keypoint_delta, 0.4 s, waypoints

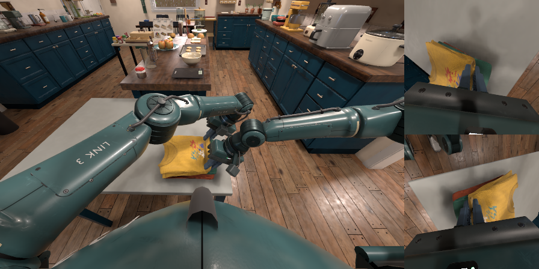R 25 436 258, -53 85 1, -85 -53 -2, 7. L 23 435 397, -54 84 0, 84 54 0, 8. Base. Head 0 46. Camera 1300, 0 72 69, 100 0 0

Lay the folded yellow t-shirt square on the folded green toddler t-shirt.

R503503500498499499506504499 L502502501498498500505503500 B500500500 E499500
